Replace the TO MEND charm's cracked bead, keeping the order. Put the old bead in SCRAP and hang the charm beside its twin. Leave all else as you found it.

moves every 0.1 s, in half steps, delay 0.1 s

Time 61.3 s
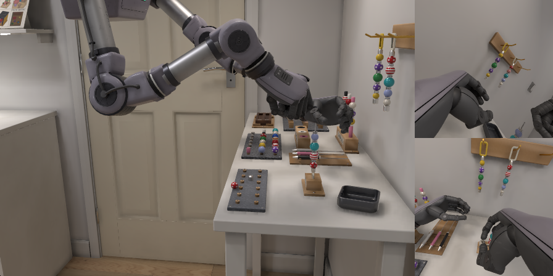C515 R543550464510590543593507464001t516534609i522557610m505543569r488541561l473539555e441533473 L573550475483519403407529522021t515471625i522435626m505435625r488435622l468435609e503505565

R453588540500480500500
R455586539500480500500
R462576535502484499500
R469568527500490500500
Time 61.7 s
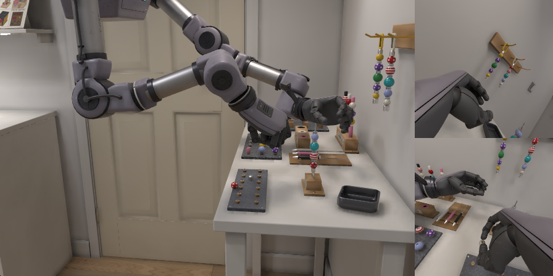C515 R533568472504590544597507477001t516534609i522557610m505543569r488541561l473539555e430535479 L573550475483519403407529522021t515471625i522435626m505435625r488435622l468435609e503505565

R481556516500494500500
R492544506
R498528501
R500512500t500503498
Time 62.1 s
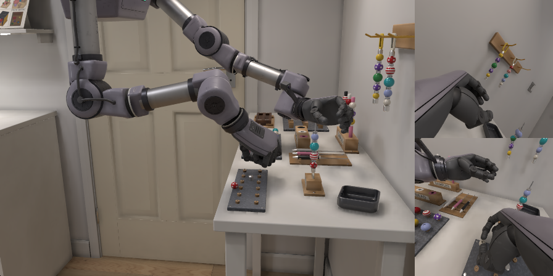C515 R530578474503590544598507479001t516534609i522557610m505543569r488541561l473539555e427535482 L573549475483519403407529522021t515471625i522435626m505435625r488435622l468435609e503505565

R500504500
hold
hold
hold
